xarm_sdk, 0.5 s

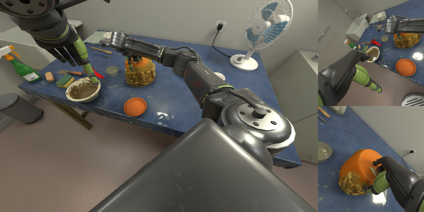R 646 -285 935, 2 -5 -100, 61 -79 5, 43, tips 15 6 124, 17 82 125, 7 44 63, -10 41 57, -22 41 51. L 422 -43 1148, 0 0 -100, -100 0 0, 96, tips 15 12 123, 21 -106 124, 4 -106 125, -13 -107 122, -28 -104 102. Camera 82 -46 1355, 45 -34 -82, -60 -80 0
right.set_servo_cartesian([645.6, -284.9, 935.5, 177.2, 0.7, 37.6])
right.set_gripper_position(377)
right.move_thumb(14.9, 5.7, 124.4)
right.move_index(17.0, 82.4, 125.0)
right.move_middle(6.6, 44.1, 63.3)
right.move_ring(-10.2, 41.3, 56.7)
right.move_little(-21.5, 40.9, 51.4)
left.set_servo_cartesian([422.3, -42.6, 1148.5, 179.9, 0.1, -90.0])
left.set_gripper_position(850)
left.move_thumb(15.0, 12.0, 123.1)
left.move_index(21.1, -105.6, 124.2)
left.move_middle(4.0, -106.2, 125.3)
left.move_ring(-12.6, -106.9, 121.5)
left.move_little(-28.2, -104.4, 102.2)

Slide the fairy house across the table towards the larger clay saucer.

right.set_servo_cartesian([645.6, -284.8, 943.8, 175.9, 0.5, 37.7])
right.set_gripper_position(239)
right.move_thumb(20.1, 50.9, 114.3)
right.move_index(19.3, 45.9, 116.0)
right.move_middle(6.6, 44.8, 62.6)
right.move_ring(-10.3, 43.6, 55.4)
right.move_little(-21.6, 42.1, 50.3)
left.set_servo_cartesian([421.8, -42.5, 1148.7, 179.9, 0.1, -90.0])
